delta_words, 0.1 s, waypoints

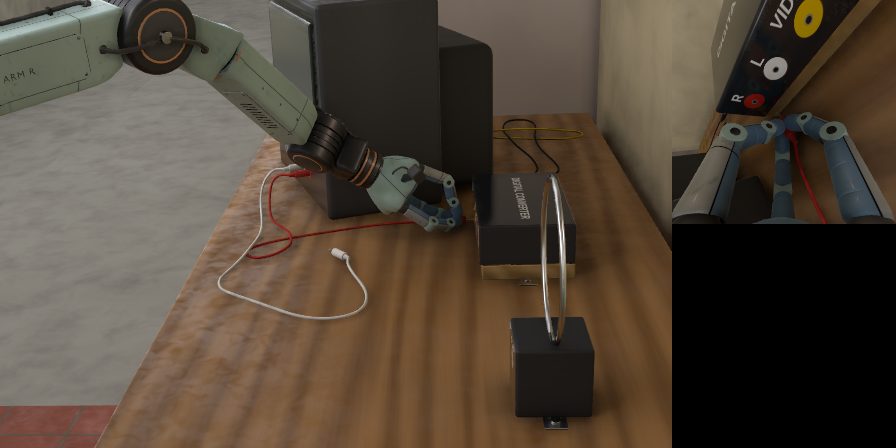R 154 552 1469, 83 56 9, -55 83 -6, 5, tips 0 -7 143, 11 2 145, -12 4 145. Base. Camera 569, -2 35 94, 100 6 0

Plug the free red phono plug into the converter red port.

R left 17 up 14 away 2 close 5t500502499i490497495m510497496 B500500500
